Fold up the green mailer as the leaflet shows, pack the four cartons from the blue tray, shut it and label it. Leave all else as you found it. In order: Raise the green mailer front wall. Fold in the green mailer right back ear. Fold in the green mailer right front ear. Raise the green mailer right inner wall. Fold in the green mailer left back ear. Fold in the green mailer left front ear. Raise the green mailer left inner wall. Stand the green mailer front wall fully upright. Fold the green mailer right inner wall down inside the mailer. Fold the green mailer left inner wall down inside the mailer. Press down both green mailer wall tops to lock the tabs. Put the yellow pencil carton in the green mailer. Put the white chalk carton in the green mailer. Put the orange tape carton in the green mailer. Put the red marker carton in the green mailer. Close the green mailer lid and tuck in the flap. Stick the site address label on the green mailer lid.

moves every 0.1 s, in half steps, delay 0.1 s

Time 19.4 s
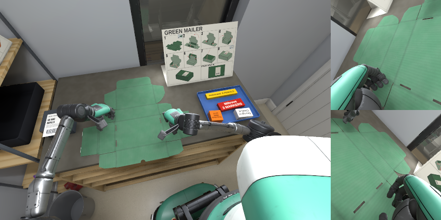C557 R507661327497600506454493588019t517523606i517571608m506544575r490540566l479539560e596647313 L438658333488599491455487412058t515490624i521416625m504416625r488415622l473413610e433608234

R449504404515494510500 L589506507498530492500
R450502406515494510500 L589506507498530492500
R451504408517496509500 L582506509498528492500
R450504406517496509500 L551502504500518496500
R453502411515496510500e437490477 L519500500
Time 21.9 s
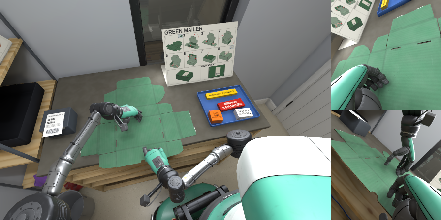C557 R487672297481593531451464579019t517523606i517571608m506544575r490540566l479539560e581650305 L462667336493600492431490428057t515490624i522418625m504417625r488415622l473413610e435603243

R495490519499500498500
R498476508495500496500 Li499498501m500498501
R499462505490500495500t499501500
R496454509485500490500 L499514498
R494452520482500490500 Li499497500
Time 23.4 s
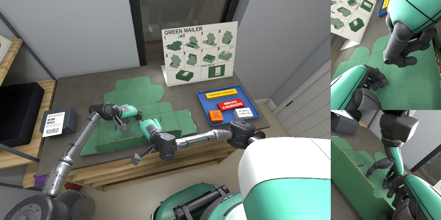C557 R483656319487597520449476583020t516522607i517571608m506544575r490540566l479539560e580641312 L462666336494600494432492428059t515490624i520416625m504416625r488415622l473413610e435603242

R495518534514498508500
R504488502505492504500e515492514 Li502499501
R514454473496484498500 Li502500501
R525432471490478492500t500502500
R527430483488476491500 Li501500500
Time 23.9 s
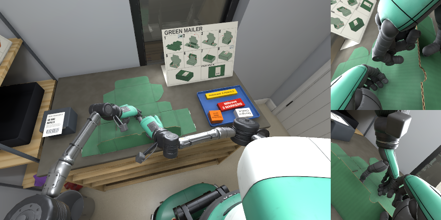C557 R483654323481594527446467578017t517525605i517571608m506544575r490540566l479539560e583640315 L462666336494600494432492427060t515490624i521414626m504416625r488415622l473413610e435603242

R519456493491484494500t500498501
Rt500497501 Li501501500
R500500500
hold
Li501501500
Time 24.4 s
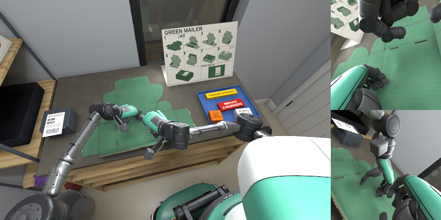C557 R487644320483597519436474573018t516524606i517571608m506544575r490540566l479539560e585638318 L462667336494600494432492427060t515490624i521415626m504416625r488415622l473413610e435603243

Li501502500
R498502501
R497502502
hold
Li501503500
Li501503501
hold
R510502520499490498500 L496506493497492502500t500506500i502497501m500494501r500495500l500497499
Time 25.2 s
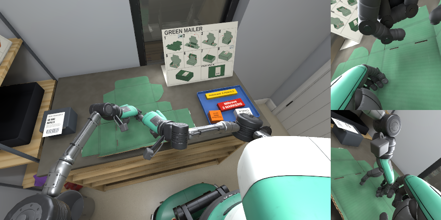C557 R486644320483597519436474573018t516524606i517571608m506544575r490540566l479539560e585637318 L462667336494600494432492427059t515490624i521415626m504416625r488415622l473413610e435603243

R529506555498476497500 L490496492497478502500t500511500i502490500m500488500r500489500l500492498
R546508580498466497500e593490526 L486484492499468503500t500515500i501485500m500484500r500487500l500489496
R553506587498462497500 L488474496501464502500t500516498i500481497m500481499r500483500l500488495
R552506586496460498500 L488470496503464501500i499490498m500489500l499490495
R549508585495460496500 L487470494502464499500t500506499
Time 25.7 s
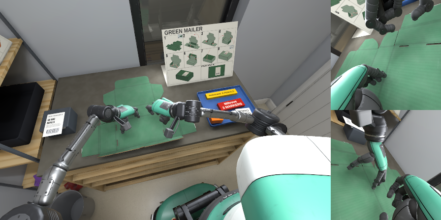C557 R497646339482598512417478551018t516524606i517571608m506544575r490540566l479539560e606635323 L459662335496600493454492411096t515510623i522395625m504394625r488394622l472398604e433601237

R549508585497462495500 L487472494502462499500i499499500
R551506584498462497500 L487472494502462499500
R544516576498462497500 L488472496503464501500
R532530569498462497500 L488470496503464501500e497484483
R516548558500462496500 L488472496502462499500e498482485
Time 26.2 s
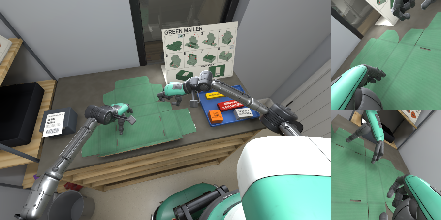C557 R508650358483598504404482522018t516524606i517571608m506544575r490540566l479539560e615630324 L456655334498600494483494402096t515513623i521394624m504394625r488393622l472398603e432598232

R501564548501462497500 L485472495502462499500e499484491
R494576536501466497500 L487472489502464499500
R496582524501476497500 L493472481502464499500
R498568513502488499500 L506474459500470500500
R500548504502496499500 L526482426500482500500
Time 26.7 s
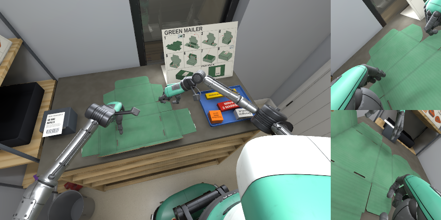C557 R509668368485599498401485495018t516524606i517571608m506544575r490540566l479539560e606632324 L454648330501600496518496402096t515513623i521394624m504394625r488393622l472398603e431594228

R500524500 L539490406500492500500
R501512497t500499501 L542498400497496499500
L535524418
R500512500 L525562448
Rt502498502 L515586475
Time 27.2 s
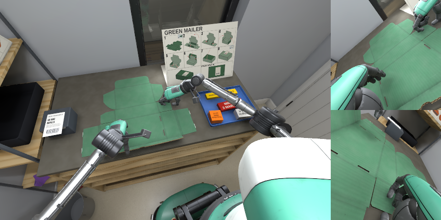C557 R509671368485599499401485494018t516524605i517571608m506544575r490540566l479539560e605634323 L463651307501600496524496403096t515513623i521394624m504394625r488393622l472398603e430598209

Rt502498503 L506588494
L501574502
Rt502497503 L499554503e498504508
L498532501
Rt502497503
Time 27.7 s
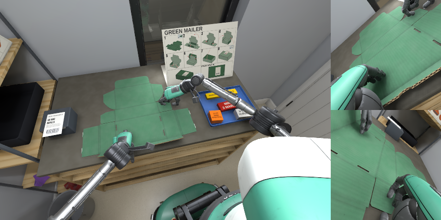C557 R509671368485599500401485494018t516524606i517571608m506544575r490540566l479539560e605634323 L464667306501600496524496403096t515513623i521394624m504395625r488393622l472398603e430600210

hold
L498514501m500499501
Rt503496503
R497512499
R492510498498500501500 Lm500498501
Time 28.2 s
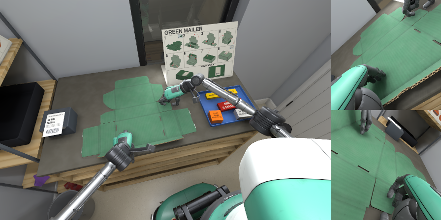C557 R508671368485599500401485493018t516524606i517571608m506544575r490540566l479539560e605634323 L464667306500600498524498403096t515513623i521394624m504395624r488393622l472398603e430601210

R488508496t503496503 Lt500499500
R485506495 Lm500497502
R486506497498500501500t503498502
hold
Rt502500501 Lt500501500m500496501
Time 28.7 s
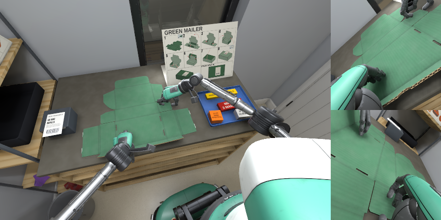C557 R507670368485599499401485493022t517520608i517571608m506544575r490540566l479539560e603633323 L464667306500600498524498403096t515512623i521394624m504395626r488393622l472397603e430601210

Rt502501501
Rt502502500 Lm500495500
Rt502503500
Rt502503499
R495506499t502504499 Lm501494500
R495504499t502504499
R495502499t502505499
R493500500
R492496498t501506499 Lm501493499
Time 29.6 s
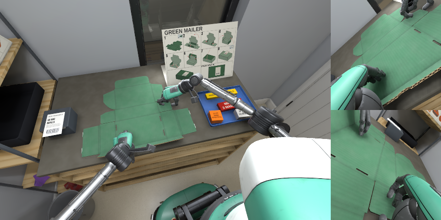C557 R507671368485599499401485493021t517521607i517571608m506544575r490540566l479539560e603633323 L464667306500600498524498403096t515513623i521394624m504395626r488393622l472397603e430601210

R492494498
R492490498499500503500
R492488498500500504500t501505499
R493486497500500504500t501505498
R496482500500500507500t500499500 Lm502498501
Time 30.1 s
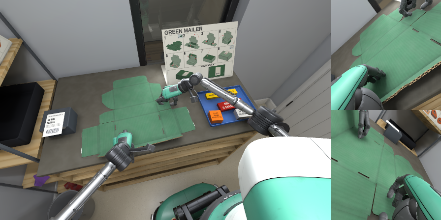C557 R505668367482598499402482493016t518526606i517571608m506544575r490540566l479539560e603633323 L464667306500600498524498403096t515513623i521394624m504390624r488393622l472397603e430601210

R494480501498500508500 Lm502499501
R490474499498500515500t499497501 Lm501501501
R485462498498500524500t499498500
R480460498498504527500 Lm501502502
R472460496498506524500 Lm501503502
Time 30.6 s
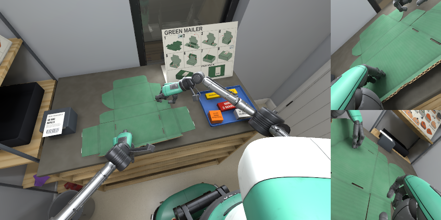C557 R503662367471596498405471493018t517524606i517571608m506544575r490540566l479539560e605635323 L464667306500600498524498403096t515512623i521394624m504390624r488393622l472397603e430601210

R461466493499510517500e495502499 Lm501504502
R450474491500514507500
R445490491499518498500 Lm501505502
R443510490500520493500 Lm501505502
R446526493501522497500 Lm501506502
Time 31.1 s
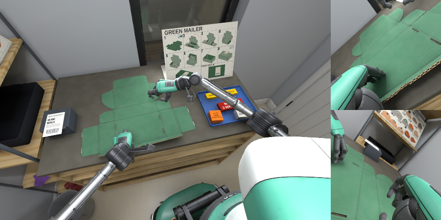C557 R492654365460591501409460503019t517523606i517571608m506544575r490540566l479539560e602635322 L464667306500600498524498403096t515512623i521394624m504390625r488393622l472397603e430601210

R454538493501522506500 Lm501507502
R461548493502516515500
R465550493505508523500 Lm501507502
R475540494504504519500 Lm501508502
R489520497502502511500
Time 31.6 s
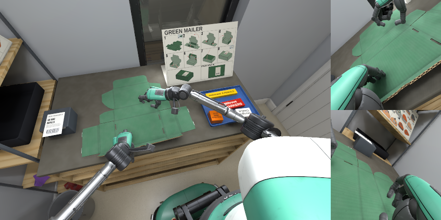C557 R479663363453588509414452517019t517523606i517571608m506544575r490540566l479539560e596641318 L464667307500600498524498403096t515512623i521394624m504391625r488393622l472397603e430601210

R504484500501498502500 Lm501509502
R518444499501494497500
R534422491499492498500e537474522 Lm501509502
R549426477499490498500 L501512495m501510502
R563444462500490500500
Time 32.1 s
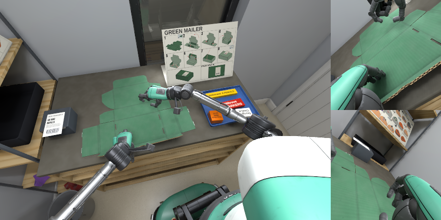C557 R482656361450586508415449514019t517523606i517571608m506544575r490540566l479539560e600640319 L464667307500600498524498403096t515512623i521394624m504392625r488393622l472397603e430601210

R568460447499492503500
R572472438498492504500 Lm501510503
R573476435498492504500 Lm500510503
R556480450499492503500 Lm500511503
R528492476
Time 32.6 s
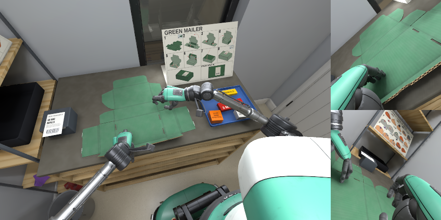C557 R502644346447585505416447507019t517523606i517571608m506544575r490540566l479539560e624640317 L464667307500600498524498403096t515512623i521394624m504392625r488393622l472397603e430601210

R506500494
hold
Lm501511502
hold
R501512518499498491500
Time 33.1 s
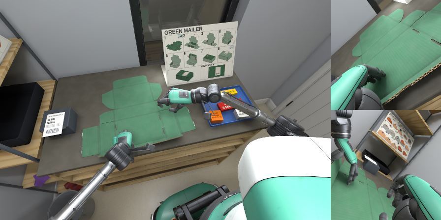C557 R503643344447585504416447506019t517523606i517571608m506544575r490540566l479539560e625640316 L464667307500600498524498403096t515512623i521394624m504393625r488393622l472397603e430601210

R503534547499492479500
R505552570500488469500 Lm500511501
R506556576500486465500
R506556576500488465500
R508558575501488467500
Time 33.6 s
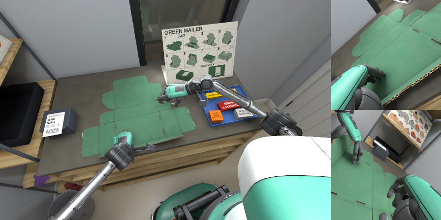C557 R506655359467595499405467498019t517523606i517571608m506544575r490540566l479539560e616636321 L464667307500600498524498403096t515513623i521394624m504394625r488393622l472397603e430601210

R507562561501490471500 Lm500510502
R505564539502494480500
R502560520501498490500
R502544508 Lm500509502
R501524502502500499500 Lt500499500
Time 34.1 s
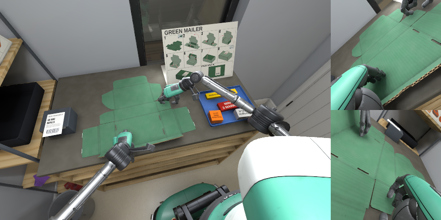C557 R508671370485599498401485492019t517523606i517571608m506544575r490540566l479539560e603632324 L464667307500600498524498403096t515513623i521394624m504395625r488393622l472397603e430601210

R500512500
Lm500509503
Rt500499502 Lt500501500
hold
hold
Rt500498502
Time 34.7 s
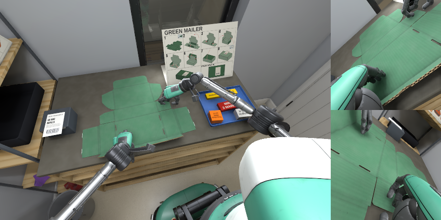C557 R508671370486599499401486491018t516524605i517571608m506544575r490540566l479539560e602632324 L464667307500600498524498403096t515513623i521394624m504394626r488393622l472397603e430601210

R496510500 Lm501508502
R488508500t501498503
R483508499 Lm501508501
R481506495499500503500
R484508496
R489508497 Lm500507502
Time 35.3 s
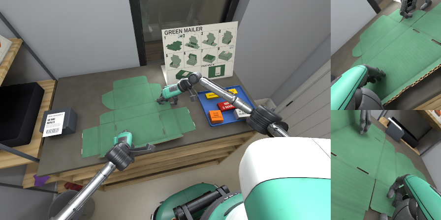C557 R505671369485599499401485491020t517522607i517571608m506544575r490540566l479539560e600632324 L464667307500600498524498403096t515513623i521394624m504395625r488393622l472397603e430601210

hold
Rt501501500 Lm501506502
Lt500499500
R493508497t501502500
R493506497t501503500
R493504497t501503499 Lt500501500m501505501
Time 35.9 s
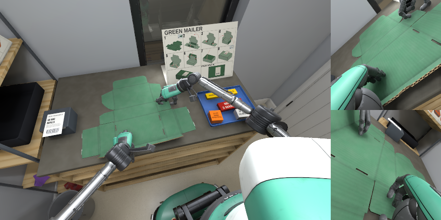C557 R505671369485599499402485491021t516521607i517571608m506544575r490540566l479539560e600632324 L464667306500600498524498403096t515512623i521394624m504395626r488393622l472397603e430601210

R493502497t501504499
R492500498 Lm501504501
R492496498t502505499
R491494496 Lm501503502
R491490496499500503500t502506498 Lt500499500
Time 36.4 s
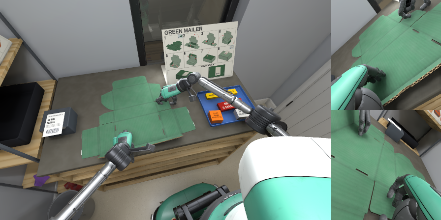C557 R505670369485599499402485491021t516521607i517571608m506544575r490540566l479539560e600632324 L464667306500600498524498403096t515513623i521394624m504396625r488393622l472397603e430601210

R491488496498500504500 Lm501502502
R491484496499500505500e505494504 Lt500499500
R488482496500500507500t502506498 Lm502501501
R488480496499500510500t503507498
R485474495498500515500t503507498 Lt500501500m502500501
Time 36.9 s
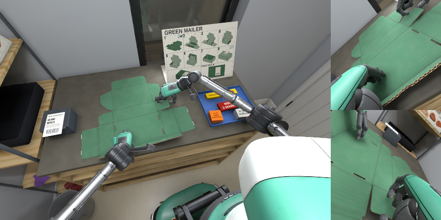C557 R503667369481598498402481491020t516522607i517571608m506544575r490540566l479539560e601631324 L464667306500600498524498403096t515512623i521394624m503396626r488393622l472397603e430601210

R480464494496500524500t503507498 Lm503500501
R478456495496502528500t500499500 Lm503499501
R474458495498506527500t499496501
R465466493499510517500
R453474491500516507500t499497501 Lm502499501
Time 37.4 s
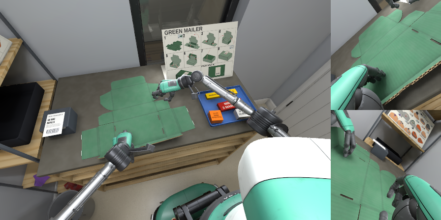C557 R496655367460592497409460495018t518524606i517571608m506544575r490540566l479539560e602634323 L464667306500600498524498403096t515513623i521394624m504395625r488393622l472397603e430601210

R445488491500518500500
R444508489499520494500
R447524490500520496500
R454538493500522504500
R461546493502518515500 Lm501499501
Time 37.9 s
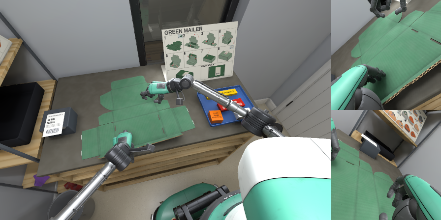C557 R483657364461592503408461510019t517523606i517571608m506544575r490540566l479539560e596634322 L464667306500600498524498403096t515513623i521394624m505394625r488393622l472397603e430601210

R465550493505510523500e495536477
R475542494505504520500
R487524498
R502490499499498503500
R516448500499494498500
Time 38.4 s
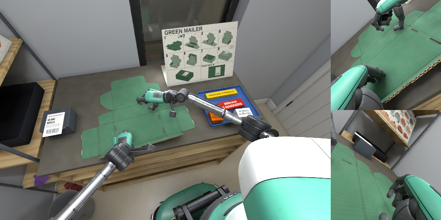C557 R476666363450586509415449515019t517523606i517571608m506544575r490540566l479539560e594641318 L464667306500600498524498403096t515513623i521394624m504393625r488393622l472397603e430601210

R532422495499492498500
R548426483499492498500
R561442466500490500500 Lm500500501
R569460451499490503500
R574472444498492504500
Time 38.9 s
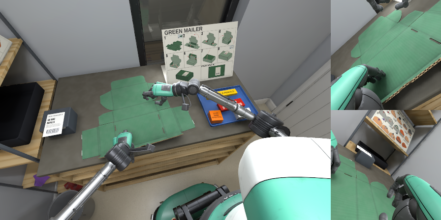C557 R490647355449586505414449508019t517523606i517571608m506544575r490540566l479539560e609638321 L464667306500600498524498403096t515513623i521394624m504393625r488393622l472397603e430601210

R576474440498492504500
R561480449499492503500
R528492474
R506500494
hold
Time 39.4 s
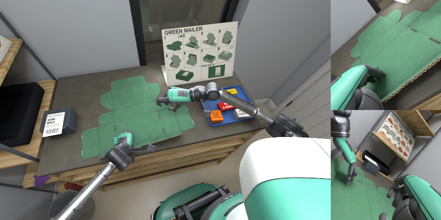C557 R502643345447585503415447504019t517523606i517571608m506544575r490540566l479539560e623639318 L464667306500600498524498403096t515513623i521394624m504393625r488393622l472397603e430601210

Lm500501501
Lm500501501
R499504505499500498500 Lm500502501
R500522531499494487500
R503544559501488474500
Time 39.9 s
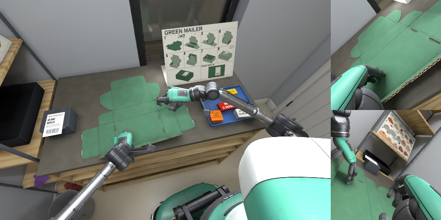C557 R503645348450587501413450503019t517523606i517571608m506544575r490540566l479539560e621638319 L464667306500600498524498403096t515513623i521394624m504392625r488393622l472397603e430601210

R505556574501486467500
R504558577503486466500 Lm500503502
R506556576503488466500
R506560571503488466500
R504564553502490476500
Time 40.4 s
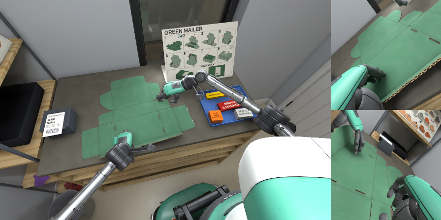C557 R505660367479598498403479491019t517523606i517571608m506544575r490540566l479539560e605630325 L464667306500600498524498403096t515513623i521394624m504393625r488393622l472397603e430601210

R504566533501494486500
R503554517
R501538506
R498520501502502499500 Lm500503501
hold
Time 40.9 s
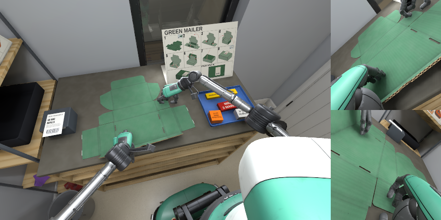C557 R506671371485599498402485488019t517523605i517571608m506544575r490540566l479539560e599631324 L464667306500600498524498403096t515513623i521394624m504392625r488393622l472397603e430601210

hold
R492510498
R485506498t500500502e494496501 Lm500504502
R481504495499498503500
R481504495 Lm500505502
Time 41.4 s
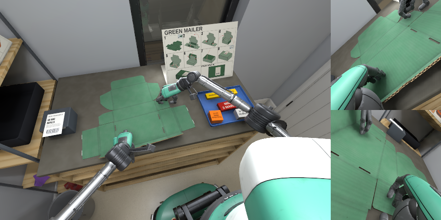C557 R504671371485599498402485487019t516523606i517571608m506544575r490540566l479539560e598630325 L464667306500600498524498403096t515513623i521394624m504393625r488393622l472397603e430601210

hold
R492506498
Lm501505501
Rt501501500
hold
R492506498t502502500
R491504496 Lm501505502
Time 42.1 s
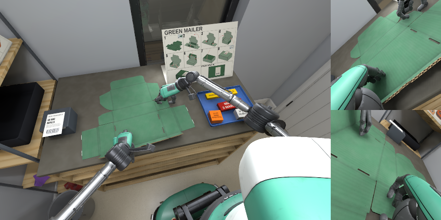C557 R503671371485599498402485487021t516521607i517571608m506544575r490540566l479539560e597630325 L464667306500600498524498403096t515513623i521394624m503394625r488393622l472397603e430601210

R491502496
R491500496 Lm502504502
R491498496t502504499 Lm502504502
R491496496
R490492495t502505498
